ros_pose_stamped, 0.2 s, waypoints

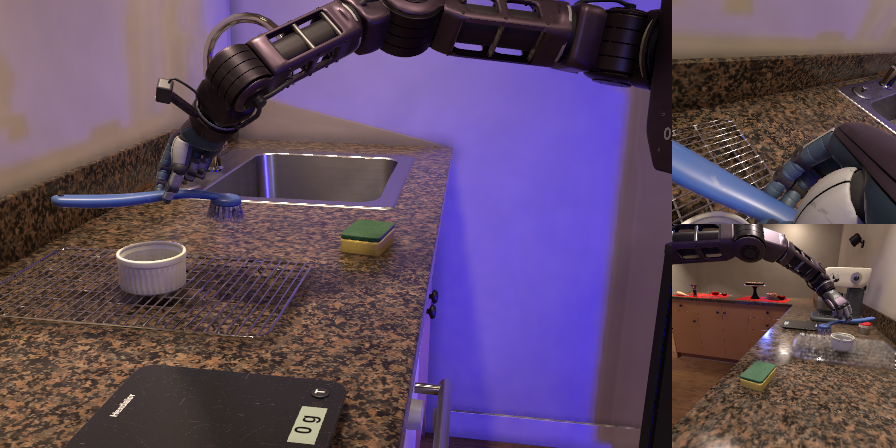R 646 -429 136, 38 -9 -92, -23 -97 0, 12, tips 13 27 104, 20 52 105, 5 51 105, -8 35 48, -18 34 43. Camera 1009 491 376, -55 -79 -28, -82 57 1
pose: {position: {x: 0.6464, y: -0.4286, z: 0.1357}, orientation: {x: 0.974, y: -0.115, z: 0.196, w: 0.025}}
gripper: {position: 0.0122}
thumb: {thumb_x: 0.0128, thumb_y: 0.0270, thumb_z: 0.1041}
index: {index_x: 0.0200, index_y: 0.0522, index_z: 0.1053}
middle: {middle_x: 0.0054, middle_y: 0.0514, middle_z: 0.1048}
ring: {ring_x: -0.0081, ring_y: 0.0347, ring_z: 0.0476}
little: {little_x: -0.0182, little_y: 0.0342, little_z: 0.0435}

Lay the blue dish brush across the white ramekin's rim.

pose: {position: {x: 0.6682, y: -0.4102, z: 0.0983}, orientation: {x: 0.974, y: -0.059, z: 0.216, w: 0.022}}
gripper: {position: 0.0000}
thumb: {thumb_x: 0.0155, thumb_y: 0.0400, thumb_z: 0.1001}
index: {index_x: 0.0188, index_y: 0.0449, index_z: 0.1032}
middle: {middle_x: 0.0053, middle_y: 0.0445, middle_z: 0.1018}
ring: {ring_x: -0.0082, ring_y: 0.0346, ring_z: 0.0476}
little: {little_x: -0.0181, little_y: 0.0350, little_z: 0.0427}
